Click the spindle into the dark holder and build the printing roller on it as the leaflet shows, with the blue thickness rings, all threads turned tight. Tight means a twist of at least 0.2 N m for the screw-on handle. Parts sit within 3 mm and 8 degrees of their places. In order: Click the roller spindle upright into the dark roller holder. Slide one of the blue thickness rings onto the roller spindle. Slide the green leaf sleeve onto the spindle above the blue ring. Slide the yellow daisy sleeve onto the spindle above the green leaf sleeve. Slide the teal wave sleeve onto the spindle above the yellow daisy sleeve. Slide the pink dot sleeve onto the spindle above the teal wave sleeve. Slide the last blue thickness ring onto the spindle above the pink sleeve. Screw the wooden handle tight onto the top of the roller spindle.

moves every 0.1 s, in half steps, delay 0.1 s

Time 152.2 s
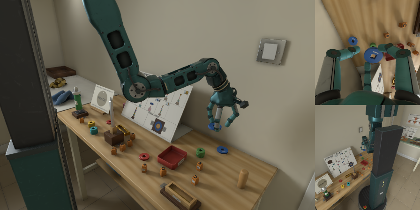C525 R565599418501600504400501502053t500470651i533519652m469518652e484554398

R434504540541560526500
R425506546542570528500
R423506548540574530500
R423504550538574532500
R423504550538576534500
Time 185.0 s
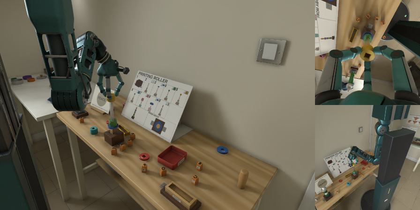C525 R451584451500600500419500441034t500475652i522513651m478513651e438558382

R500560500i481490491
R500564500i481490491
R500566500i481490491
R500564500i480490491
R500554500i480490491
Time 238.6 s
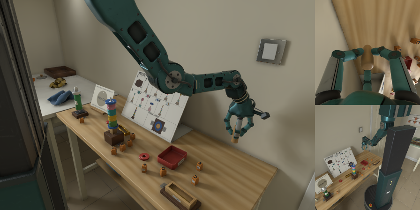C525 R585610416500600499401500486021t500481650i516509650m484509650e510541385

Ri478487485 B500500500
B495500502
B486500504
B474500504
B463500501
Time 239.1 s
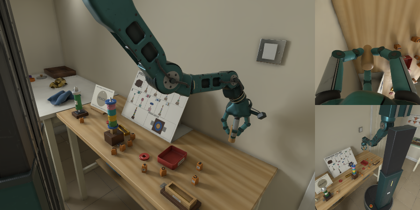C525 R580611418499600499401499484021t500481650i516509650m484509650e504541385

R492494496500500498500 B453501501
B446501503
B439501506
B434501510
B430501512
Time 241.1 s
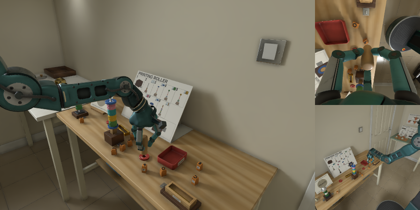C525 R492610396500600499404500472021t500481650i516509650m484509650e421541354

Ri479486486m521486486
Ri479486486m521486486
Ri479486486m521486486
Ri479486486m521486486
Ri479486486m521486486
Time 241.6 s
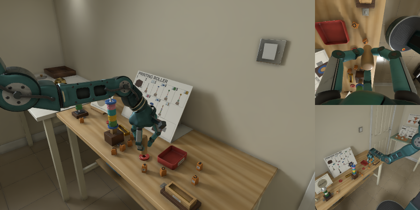C525 R492610396500600499404500472021t500481650i516509650m484509650e421541354

R498498502i479486486m521486486 B500500500
R487484521500494500500i479486486m521486486
R476468545498488502500i479486486m521485486
R464450574498482504500i479486486m521485486
R454436593498476504500i479486486m521485486
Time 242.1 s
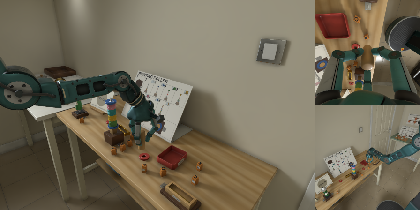C525 R486603406499600498407498463021t500481650i516509650m484509650e420540357

R445428600498472502500i479486486m521485486
R441426597498472502500i479486486m521485486
R440422593498474502500i479486486m521485486
R438420591500474500500i479486486m521485486
R434420588502472500500i479486486m521485486
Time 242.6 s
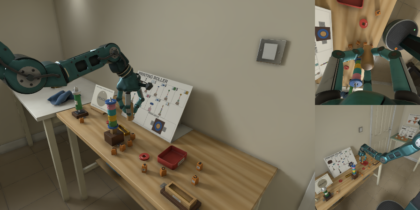C525 R473585429500600497417498444021t500481650i516509650m484509650e417535370

R431424584502472500500i479486486m521485486
R425434581502472500500i479486486m521485486
R424452575504472501500i479486486m521485486
R434474558504478501500i479486486m521485486
R451492540504484501500i479486486m521485486
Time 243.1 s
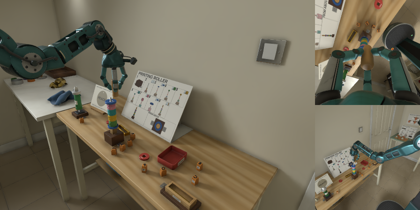C525 R455571448501600499433500426021t500481650i516509650m484509650e411530380

R471502521502490502500i479486486m521485486
Ri479485486m521485486
R500500500i479485486m521485486
Ri479485486m521485486
Ri479485486m521485486
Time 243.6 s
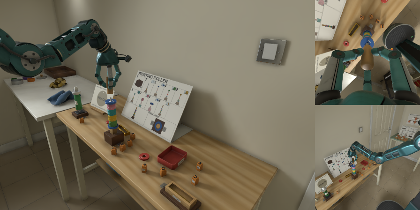C525 R451571451500600500436500423021t500481650i516509650m484509650e410530381

R498508500i479485486m521485486
R498516502500500498500i479485486m521485486
R496522501i479485486m521485486
R496522501500498498500i479485486m521485486
R498514500i479485486m521485486
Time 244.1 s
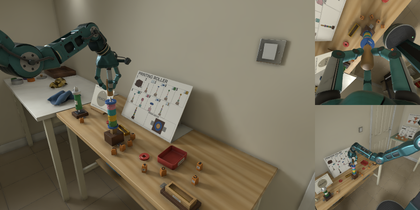C525 R450575451501600500437500423021t500481650i516509650m484509650e409531380

Ri479485486m521485486
R500500500i479485486m521485486
R500500500i479485486m521485486
Ri479485486m521484486
R500504500i479485486m521484486
R500510500i479485486m521484486
R500514500i479485486m520484486
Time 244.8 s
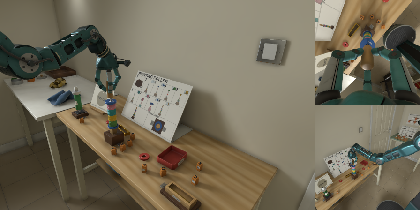C525 R450576451501600500437501422021t500481650i516509650m484509650e409531380

R500514500i479485486m520484486
R500514500i479485486m520484486
R500514500i479485486m520484486
R500510500i479485486m520484486
Ri479485486m520484486
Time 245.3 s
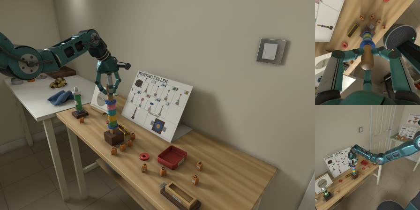C525 R451579451501600500437501422021t500481650i516509650m484509650e409531380

Ri479485486m520484486
Ri479485486m520484486
R498504500500502500500i480485486m519485486
R500504500503522504500t500515492i481486487m518485487
R500506500509548511500t500515493i482486488m518486488
R502506498509576521500t500514493i483486489m517486489
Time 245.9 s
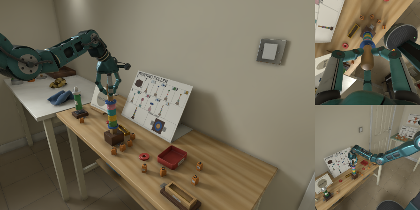C525 R451579451499600502430501429021t500481650i516509650m484509650e409531380

R502506498508594529500i483487489m517486489
R504506499504606533500i484487490m517486489
R502506500500608532500t500513494i485488491m517485488
R502506500496610530500i485488491m518485487
R502504500494610528500i485488491m518485487
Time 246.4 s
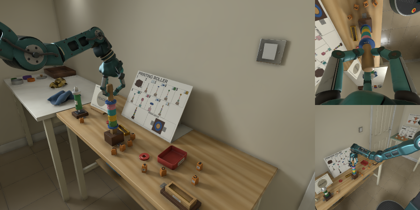C525 R451580451482597515402481505021t500481650i516509650m483510651e413522386

R500504500495610524500i485488491m518485487
R500504500496610518500t500512495i485488491m518485487
R498504500498612514500i484488490m518485487
R496504499501610510500t500511495i484488490m518485487
R496504501503610506500i484487489m518485487
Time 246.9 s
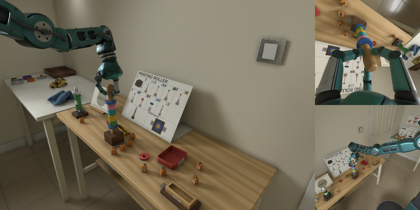C525 R451580451489595529452469582022t500482649i516509651m483510651e417511391

R496504501503610506500i484488489m518485486
R496504501503610506500i484488490m518485487
R498504502505610507500i484488490m518485487
R498504504505612507500t500511496i484488489m518485487
R498504504505610507500i483488489m518485487
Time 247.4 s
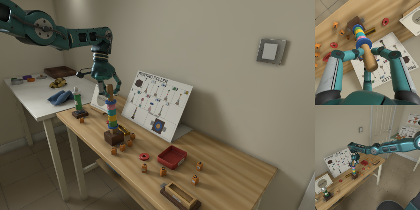C525 R450580451516594529540467585022t500481649i516509651m483510651e417511392

R498502504505610507500i483488489m518485487
R499502504505610507500i483488489m518485487
R499504506505610505500i483488489m518485487
R501502506505610505500i483488489m518485487
R501502504505610505500i483488489m518485488
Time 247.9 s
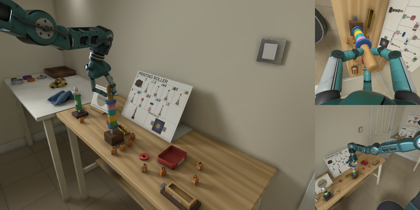C525 R450580451531595508594468514022t500481649i516509651m483510650e418510392

R501502504505610505500i483488489m518485488
R503502504504610502500i483488489m518485488
R503502504504610502500i483488489m518485488
R503502504504610502500i483488489m518485488
R504502502504610502500i483488489m518485488
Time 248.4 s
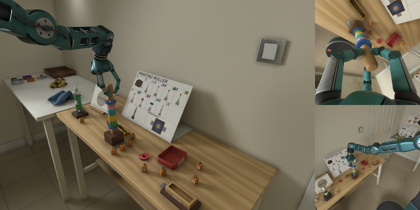C525 R450580451519596481558473423022t500481650i516509651m483510650e418510392

R504502502504608502500i483488489m518485488
R504502502504608502500i483488489m518485488
R504502501502600502500i483488489m518485488
R504502501502586500500i483488489m518485488
R502502500500554500500i483488489m518485487
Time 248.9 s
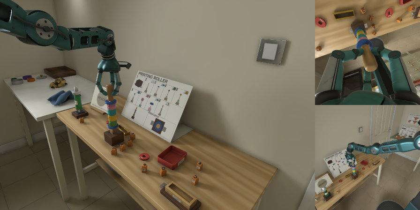C525 R451580451496597476484475404022t500481650i516509651m483510650e418510392

R500502502500522498500i483488489m518485487
R500502502i483488489m518485487
Ri483488489m518485487
R500502502498498500500t500509497i486490492m515488491
R500502502498476498500t500503499i495496497m506495497
